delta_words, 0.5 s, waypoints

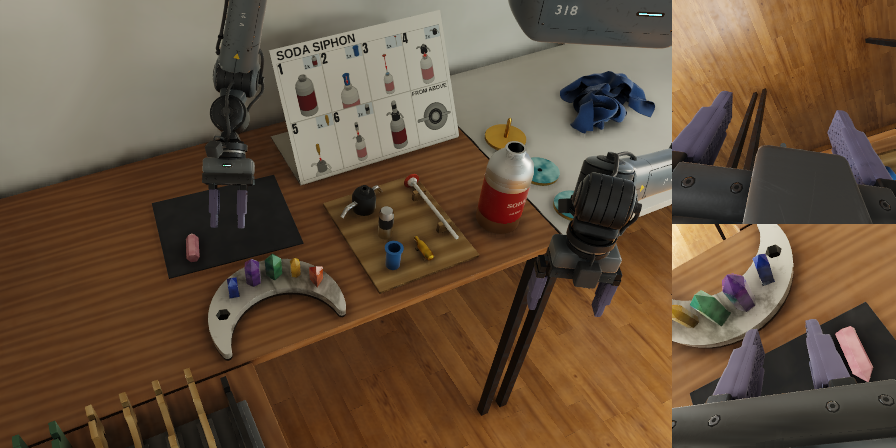R -208 909 870, -2 68 -73, -100 -3 0, 41. L 373 841 626, -4 99 -11, -99 -3 11, 94. Base. Camera 1781, 0 72 69, 100 0 0

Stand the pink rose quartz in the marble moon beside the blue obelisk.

R left 84 down 20 away 16 tipaway 8 ccw 10 tipright 1 L right 0 B500500500
